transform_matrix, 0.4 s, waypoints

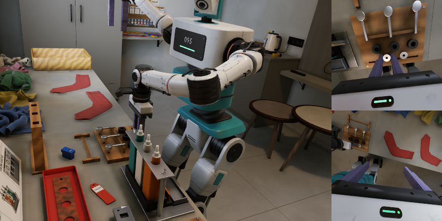R 330 -283 1194, 0 0 -100, 0 -100 0, 128. L 371 47 810, 1 0 -100, -12 -99 0, 27. Base. Camera 844 889 1362, -53 -75 -40, -84 53 10
right matrix: 1.000 0.000 0.000 0.330 0.000 -1.000 0.000 -0.283 0.000 0.000 -1.000 1.194; gripper: 0.128
left matrix: 0.992 -0.123 0.006 0.371 -0.123 -0.992 -0.004 0.047 0.007 0.003 -1.000 0.810; gripper: 0.027
base: 0.000 0.000 0.000

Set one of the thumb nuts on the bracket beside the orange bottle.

right matrix: 1.000 0.000 0.000 0.330 0.000 -1.000 0.000 -0.282 0.000 0.000 -1.000 1.194
left matrix: 0.993 -0.118 0.006 0.371 -0.118 -0.993 -0.004 0.047 0.007 0.004 -1.000 0.825; gripper: 0.000
